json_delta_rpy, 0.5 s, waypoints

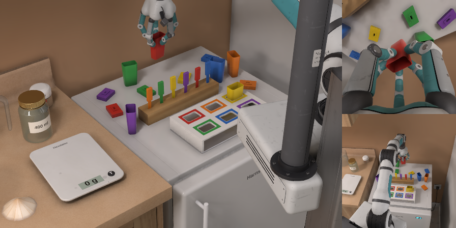R 747 251 168, 11 4 -99, 86 50 12, 28, tips 0 -21 146, 29 -9 146, 13 18 146, -13 18 146, -28 -9 146. Base. Camera -811 638 1001, 79 -22 -57, -27 -96 -1

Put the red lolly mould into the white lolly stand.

{"arm": {"position": {"x": -153.8, "y": -15.6, "z": 27.7}, "rotation": {"roll": -0.9, "pitch": 1.4, "yaw": -4.9}, "grip": 0.08, "thumb": {"thumb_x": 0.0, "thumb_y": 9.3, "thumb_z": -5.0}, "index": {"index_x": -14.0, "index_y": 4.5, "index_z": -6.2}, "middle": {"middle_x": -6.0, "middle_y": -12.0, "middle_z": -6.0}, "ring": {"ring_x": 6.0, "ring_y": -12.0, "ring_z": -6.0}, "little": {"little_x": 15.0, "little_y": 4.0, "little_z": -6.0}}, "base": {"forward": -0.1, "left": 0.0, "turn_left": 0.0}}
